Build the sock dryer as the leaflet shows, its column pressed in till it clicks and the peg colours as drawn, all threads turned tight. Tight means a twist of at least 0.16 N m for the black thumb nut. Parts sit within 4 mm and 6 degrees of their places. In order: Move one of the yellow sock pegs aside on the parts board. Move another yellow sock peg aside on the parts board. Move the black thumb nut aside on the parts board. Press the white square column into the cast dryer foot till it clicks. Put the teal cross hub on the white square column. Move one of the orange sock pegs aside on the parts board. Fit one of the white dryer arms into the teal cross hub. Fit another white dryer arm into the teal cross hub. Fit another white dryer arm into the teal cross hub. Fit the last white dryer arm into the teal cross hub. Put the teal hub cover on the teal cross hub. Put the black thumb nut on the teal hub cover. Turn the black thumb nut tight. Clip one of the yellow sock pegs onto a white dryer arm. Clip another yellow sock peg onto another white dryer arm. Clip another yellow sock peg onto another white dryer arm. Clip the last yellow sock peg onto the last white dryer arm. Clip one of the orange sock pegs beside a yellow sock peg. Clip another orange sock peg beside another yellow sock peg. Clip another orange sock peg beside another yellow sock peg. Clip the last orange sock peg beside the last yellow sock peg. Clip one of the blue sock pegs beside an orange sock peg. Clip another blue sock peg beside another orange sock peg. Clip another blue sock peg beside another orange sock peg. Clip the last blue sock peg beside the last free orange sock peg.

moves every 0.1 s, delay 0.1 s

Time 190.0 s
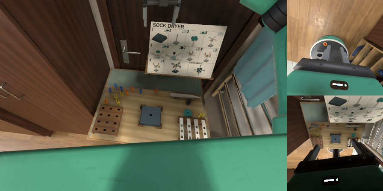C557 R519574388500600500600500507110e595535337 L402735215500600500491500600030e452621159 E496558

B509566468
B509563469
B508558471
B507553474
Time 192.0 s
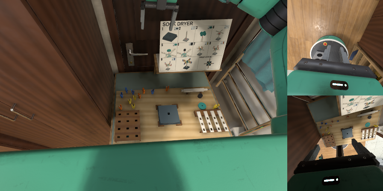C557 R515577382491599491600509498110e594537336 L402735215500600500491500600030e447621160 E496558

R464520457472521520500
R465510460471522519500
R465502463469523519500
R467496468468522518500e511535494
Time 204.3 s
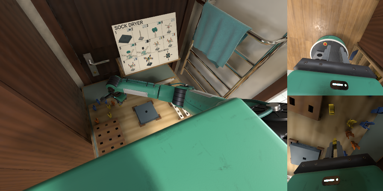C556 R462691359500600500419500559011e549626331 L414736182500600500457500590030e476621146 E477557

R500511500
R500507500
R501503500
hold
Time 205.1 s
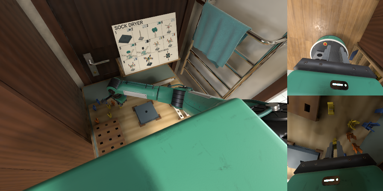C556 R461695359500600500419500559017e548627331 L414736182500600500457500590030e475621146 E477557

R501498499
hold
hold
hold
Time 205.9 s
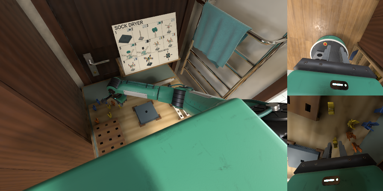C556 R462693359500600500419500559023e549626331 L414736182500600500457500590030e476621146 E477557

R486482483500504500500
R477492473500507500500
R470499465500509499500
R468500464500509500500
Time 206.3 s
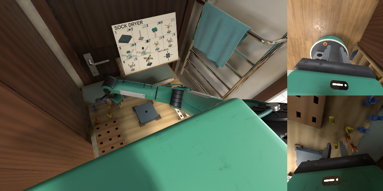C556 R456687353500600500423500564028e545627330 L414736182500600500457500590030e475621146 E477557

R476500472500507500500
R486501482500504500500
R494500492500502500500
hold
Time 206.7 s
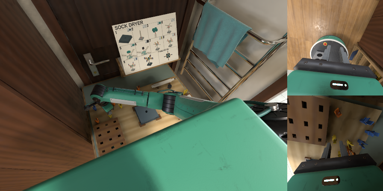C556 R446687342500600500430500571028e536629325 L414736182500600500457500590030e476621146 E477557

hold
hold
hold
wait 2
R502501499
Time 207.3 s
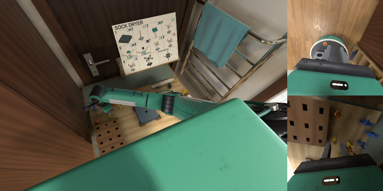C556 R445687341500600500430500572028e535629324 L414736182500600500457500590030e476621146 E477557

R502504499
R502507499
R502510499
R502514499
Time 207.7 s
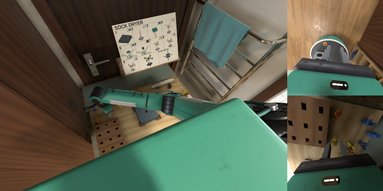C556 R445690340500600500430500572028e535630324 L414736182500600500457500590030e476621146 E477557

R502516500
R501511500500500501500
hold
hold
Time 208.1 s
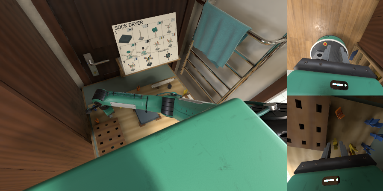C556 R445695340500600500430500572028e535631322 L414736182500600500457500590030e476621146 E477557

R501499500500501500479
hold
hold
hold
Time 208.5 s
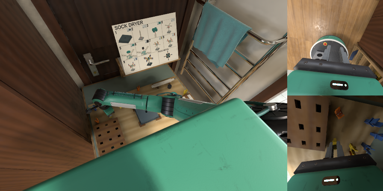C556 R445696341500600500431500572012e535631322 L414736182500600500457500590030e476621146 E477557

hold
hold
R501494499
R501487499
R503479498
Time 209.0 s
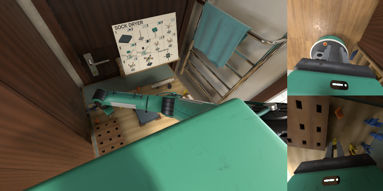C556 R445694340500600500431500572012e536631322 L414736182500600500457500590030e476621146 E477557

R507474494
R514478486500499500500
R523487477
R532494467
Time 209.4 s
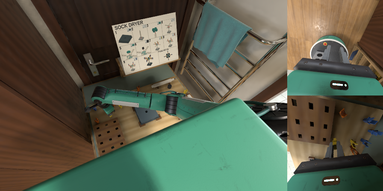C556 R449685336499600500430499572012e540631324 L414736182500600500457500590030e476621146 E477557

R539498461
R543502458
R543507458
R539511461
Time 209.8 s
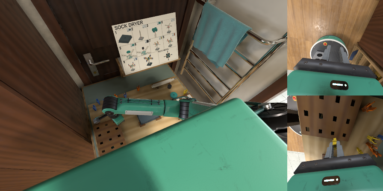C556 R466685320499600500430499572012e555636320 L414736182500600500457500590030e475621146 E477557

R534511467
R524509476
R515506485
R507503493
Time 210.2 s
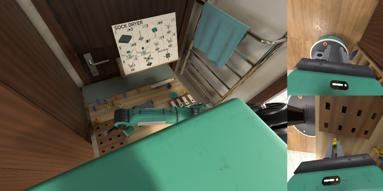C556 R478689308500600500430499572012e569639314 L414736182500600500457500590030e475621146 E477557

R502500497
hold
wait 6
R501503499
R501506499
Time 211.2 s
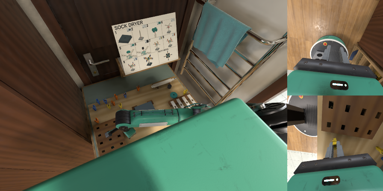C556 R479689307500600500430500572011e571639313 L414736182500600500457500590030e475621146 E477557

R501510500
R500512500
R500511500
R500507500
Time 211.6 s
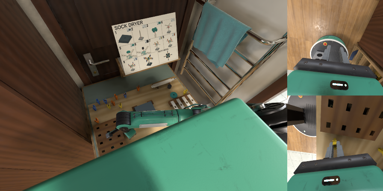C556 R479693307500600500430500572011e571640312 L414736182500600500457500590030e475621146 E477557

R500504499
hold
hold
R501501499500500500512
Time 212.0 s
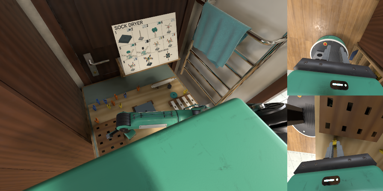C556 R479695307500600500430500572011e571640312 L414736182500600500457500590030e475621146 E477557

hold
hold
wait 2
R500499500
hold
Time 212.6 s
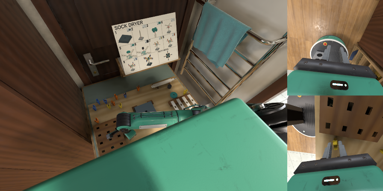C556 R479696307500600500430500572023e571640312 L414736182500600500457500590030e475621146 E477557

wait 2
R501493499
R501487500500500500515
R503481503500503501500
R506477507500507501500
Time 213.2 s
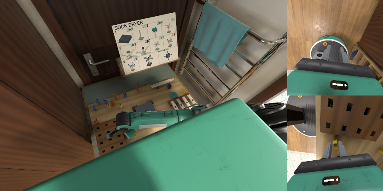C556 R479693307500600500430500572031e571640312 L414736182500600500457500590030e475621146 E477557

R513483518499517502500
R521492529498527504500
R529498539497537505500
R534500547497544505500
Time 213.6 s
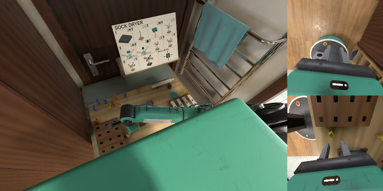C556 R484686314496600499450499586038e578638312 L414736182500600500457500590030e476621146 E477557

R535501550495546506500
R535501550494546506500
R535500550493546506500
R534500549493546506500
